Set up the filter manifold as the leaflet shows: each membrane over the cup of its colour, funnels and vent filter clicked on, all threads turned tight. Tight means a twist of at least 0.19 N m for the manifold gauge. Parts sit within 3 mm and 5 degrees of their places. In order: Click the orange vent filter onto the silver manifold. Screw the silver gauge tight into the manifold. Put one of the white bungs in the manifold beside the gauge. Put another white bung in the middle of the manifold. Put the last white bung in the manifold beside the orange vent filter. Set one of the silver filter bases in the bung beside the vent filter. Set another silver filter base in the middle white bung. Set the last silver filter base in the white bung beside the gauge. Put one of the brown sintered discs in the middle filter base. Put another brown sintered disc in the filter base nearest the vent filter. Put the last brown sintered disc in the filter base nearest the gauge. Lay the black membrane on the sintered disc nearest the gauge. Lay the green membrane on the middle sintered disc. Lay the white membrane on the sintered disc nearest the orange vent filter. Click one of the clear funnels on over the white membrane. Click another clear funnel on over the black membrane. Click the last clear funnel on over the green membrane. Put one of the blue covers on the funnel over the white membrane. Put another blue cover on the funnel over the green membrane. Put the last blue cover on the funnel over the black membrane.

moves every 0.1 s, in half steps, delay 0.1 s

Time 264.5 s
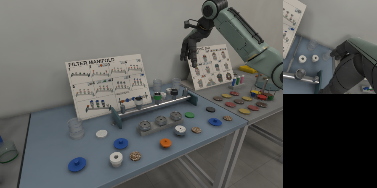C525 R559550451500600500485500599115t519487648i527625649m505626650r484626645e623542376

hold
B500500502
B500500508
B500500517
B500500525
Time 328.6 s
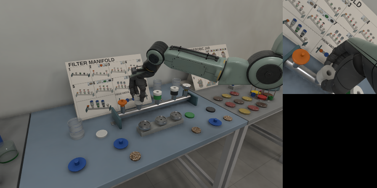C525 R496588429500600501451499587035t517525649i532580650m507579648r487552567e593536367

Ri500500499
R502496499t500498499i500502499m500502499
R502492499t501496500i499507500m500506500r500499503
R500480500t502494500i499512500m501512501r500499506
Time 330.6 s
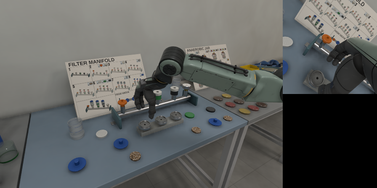C525 R505588396500600500452500588068t519512649i531599650m508600649r487548579e607543353

R496556500
R497568502
R498566501
R500554500
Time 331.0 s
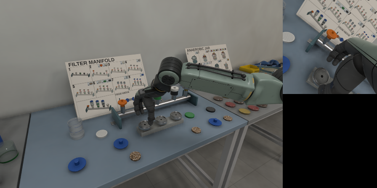C525 R504598396500600500452500588068t519512649i531599650m508600649r487548579e606543353

R502536499
R500518500
hold
hold
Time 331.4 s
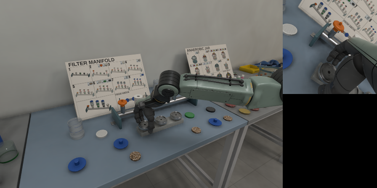C525 R504607396500600500452500588068t519512649i531599650m508600649r487548579e606543353

hold
hold
R502500499
hold
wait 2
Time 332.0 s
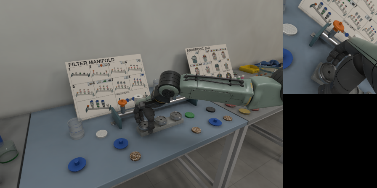C525 R504607396500600500452500588068t519512649i531599650m508600649r487548579e607543353

R500498500t500505500i500496500m500497500
Rt500506500i500495500m500495500
Rt500506500i500495500
Rt500504500i500495500m500495500
Rt500504500i500495500m500495500
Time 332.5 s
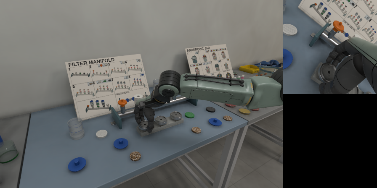C525 R504607396500600500452500588057t520518649i531594650m508595650r487548579e607543353

Ri500495500
Rt500499500i499500500m500496500
Rt500503500i500499500m500499500
Rt501514498i499494499m500495499r500501498
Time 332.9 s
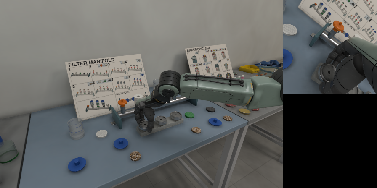C525 R504607396500600500452500588053t520519649i531592650m508591650r487548579e607543353

Rt501523496i499489499m500491498r500500496
R500492500t502525495i499487498m500489497
R501476502t502525495i499486498m500487497r500500497
R500456504t502525495i499485498r500500497
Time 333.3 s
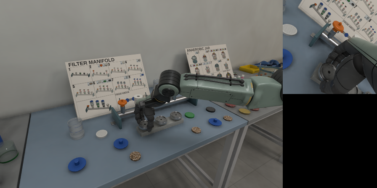C525 R504606396500600500452500588049t520522648i531590650m508591650r487548576e607543353

R502438508r500500497
R502426520i498486497r500501497
R503422531499502498500t502526494r500501497
R498422543499504498500
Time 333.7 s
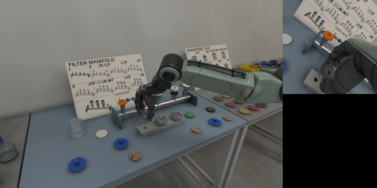C525 R505592400500600500452500588049t519521649i531589650m508590650r487549572e607543353

R493428554502504499500r500501497
R487438559
R480448568500502500500
R475462571500500500500r500502498
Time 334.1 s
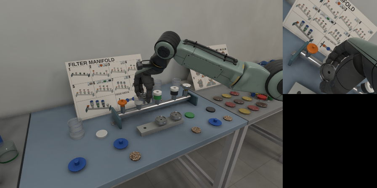C525 R503578410500600500454500589049t520522649i531590650m508590650r487550569e601541358

R473476568500498500500
R477486558500496500500
R483492545503494501500
R492496529
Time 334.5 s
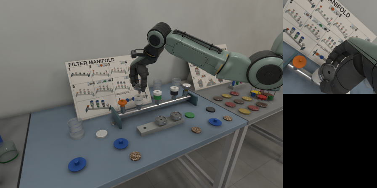C525 R497573426500600499452501588049t520522649i531590650m508590650r487552567e592536366

R497498511500498500500
hold
hold
R502498499501500502500
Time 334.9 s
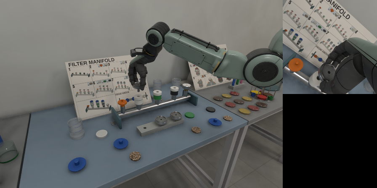C525 R497572428500600500451501587049t520522649i531590650m508590650r487552567e591535368

hold
hold
R500516500
R500534500
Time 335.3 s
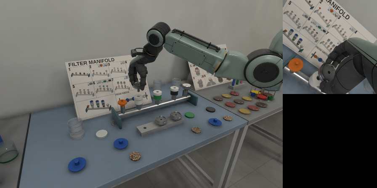C525 R497572428500600500451500587049t520522649i531590650m508590650r487552567e591535368

R500536500
R500528500
R502526499
R502524499
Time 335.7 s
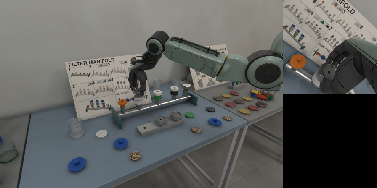C525 R497580428500600500451500587049t520522649i531590650m508590650r487552567e592535367

R500520500
R500516500
R500512500
R500508500
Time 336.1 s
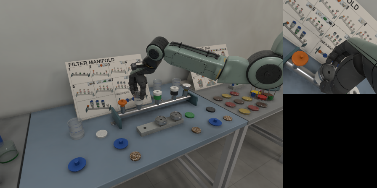C525 R497585428500600500451500587049t520522648i531590650m508590650r487552567e593536367

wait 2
R500508500t501513498i500493499m500494498
Rt500501500i500500501m500499500
Rt500499500i500501500m500501500
R502506499
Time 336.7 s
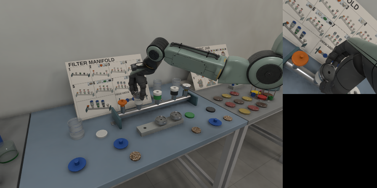C525 R497585428499600500451499587050t520520648i531590650m508590650r487552567e593536367

Ri500501499m500501500
R500496500t500499500m500501500
R500480500t500496500i500505500m500505500r500500501
R503464498t500492500i499509500m500509500r500498505
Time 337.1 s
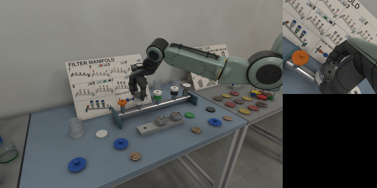C525 R497586428500600500451500587053t519519649i531592650m508592650r487552567e593536367

R519460486i500507500m500507500r500496508
R540466473499502498500t500497500r500497508
R561474458499504498500r500499507
R575484450500504500500
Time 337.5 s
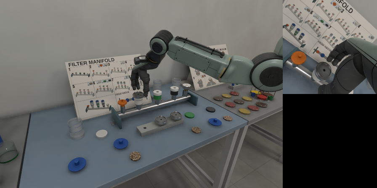C525 R501578425500600500451500587068t519512649i531600650m508600650r487549575e596538365

R576502447r500500503
R569520449499504498500
R555540455
R539554460499502498500
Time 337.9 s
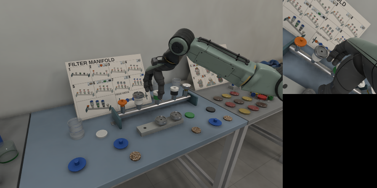C525 R517577414499600500454499589068t519512649i531600650m508600650r487549579e611544357

R526550470
R517536478
R509520488
hold
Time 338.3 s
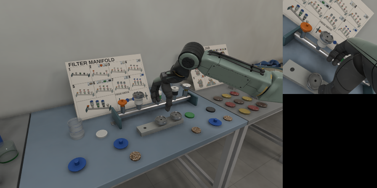C525 R523587407500600500455500589068t519512649i531600650m508600650r487548579e620546352

hold
R501500502
hold
hold
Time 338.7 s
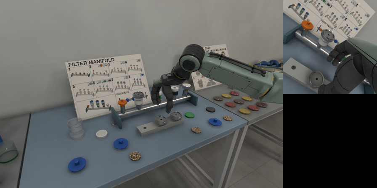C525 R523588407500600500455500589068t519512649i531600650m508600650r487548579e620546352

R498526497
R497556495
R498568497
R500566500
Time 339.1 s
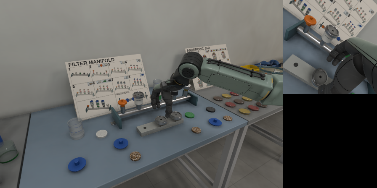C525 R523596406500600500455500589068t519512649i531600650m508600650r487548579e621546352

R502554499
R502538499
R500518500
hold
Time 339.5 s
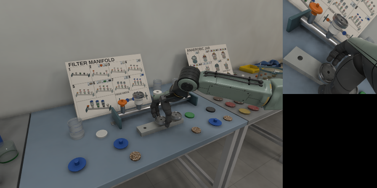C525 R523606406500600500455500589068t519512649i531600650m508600650r487549579e622547351

R500500500
hold
Rt500502500i500498500m500498500
Rt500505500i500495500m500495500
Rt500505500i500495500
Rt500505500i500495500m500495500
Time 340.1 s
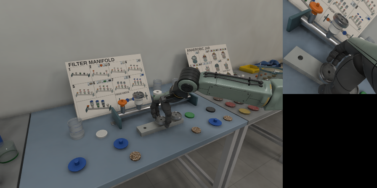C525 R523607406500600500455500589064t519514649i531598650m508598650r487548579e622547351

Rt500504500i500495500m500495500
Rt500504500i500495500m500495500
Rt500504500i500495500m500495500
Rt501500500i499500500m500499500
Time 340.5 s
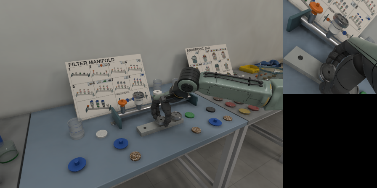C525 R523607406500600500455500589053t519519649i531592650m508592650r487548579e622547351

Rt501509499i499497500m500496499r500500499
R500502500t501520497i499492499m499492498r500500496
R500498500t501526495i499488498m499488497
R500484500t501524495r500500496
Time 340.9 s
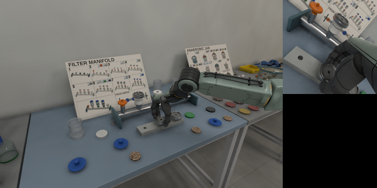C525 R523607406500600500455500589050t520521649i530591650m508591650r487549578e622547351

R499466503t502525494i499486497m500486496r500500497
R497448511r500500497
R496436521i499486498r500501497
R493430535500498500500r500501497
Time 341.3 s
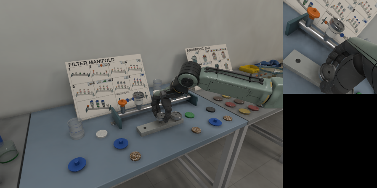C525 R523600407500600500455500589049t520522648i531590650m508590650r487549573e621547352

R491428547
R490430557r500501497
R492434561
R493438565500504500500
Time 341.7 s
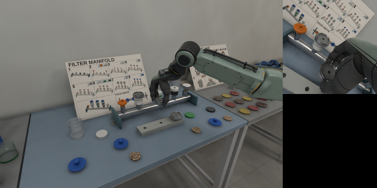C525 R521585417500600500454500589049t520522648i531590650m508590650r487550570e616545356

R495444569502506499500t501525495r500502498
R498460569502506499500
R500476566
R503490555
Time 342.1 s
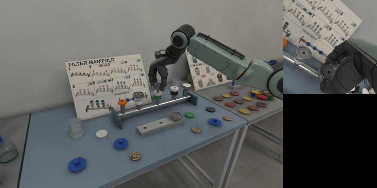C525 R520574432500600500457500590049t519522648i531590650m508590650r487552567e607542364

R505498539
R502498520
R501498506
hold
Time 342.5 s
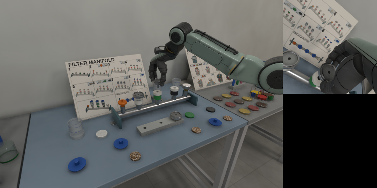C525 R521573441500600500457500590049t519522648i531590650m508590650r487552567e605541368

hold
R499516498
R499532498
R502536499
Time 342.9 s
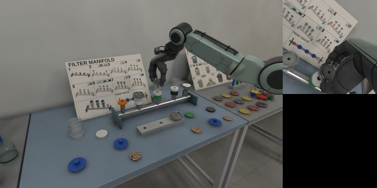C525 R521574441500600500457500590049t519522648i531590650m508590650r487552567e605541368

R502528499
R500524500
R500524500
R500522500
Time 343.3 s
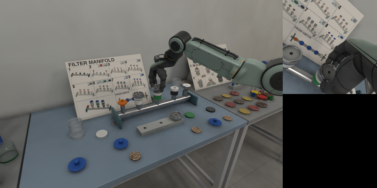C525 R521581441500600500457500590049t519522648i531590650m508590650r487552567e607541367

R502518499
R500510500
R500508500
Rt503526494
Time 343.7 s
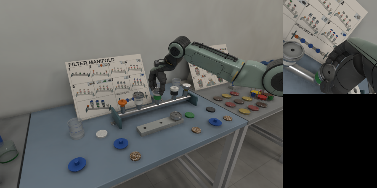C525 R521585441500600500457500590049t519522648i531590650m508590650r487552567e607542366

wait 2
R502506499t501513498i499493499m500493498
R502508499t500501500i500500501m500500501
Rt500499500i500501500m500501500
R502506499
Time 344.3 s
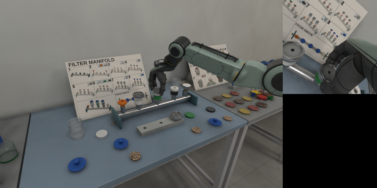C525 R521585441500600501457499590051t518520648i531591651m508591650r487552567e607542366

R500502500t500499500i500501499m500501499
R500496500i500501500m500501500
R500482500t500496500i500505500m500505500r500500501
R502466496t501492500i500508500m500508500r500498505
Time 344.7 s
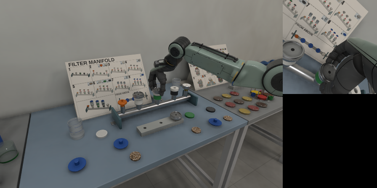C525 R521585441500600500457500590054t518519648i531592650m508593650r487552567e607542366

R516456483500498500500t501494500r500496508
R532456469r500497508
R548466452r500499507
R560480440r500500505
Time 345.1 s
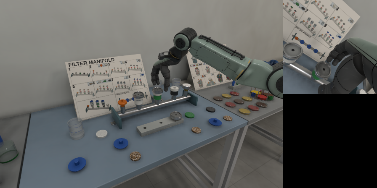C525 R526576436500600501457499590068t519512648i531599650m508600650r487549575e610543364

R558506434499502498500
R549530435
R540548446497498499500
R529554459497494499500
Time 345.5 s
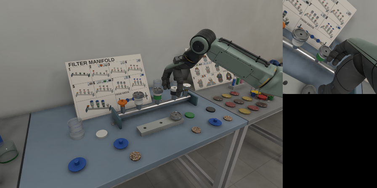C525 R538579422500600501457499590068t519512648i531600650m508600650r487549579e623547354

R521548469500492500500
R517536478500492500500
R510518489
hold
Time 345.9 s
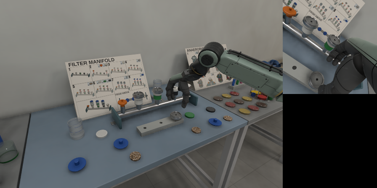C525 R542588416500600500452500588068t519512648i531600650m508600650r487549579e632548348

hold
R498528501
R498556501
R500570500
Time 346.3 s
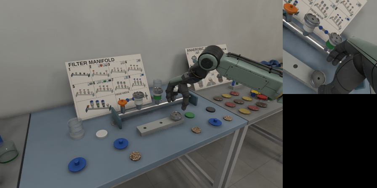C525 R542592416500600500452500588068t519512648i531600650m508600650r487549579e633548348

R500568500
R502554499
R502538499
R500520500
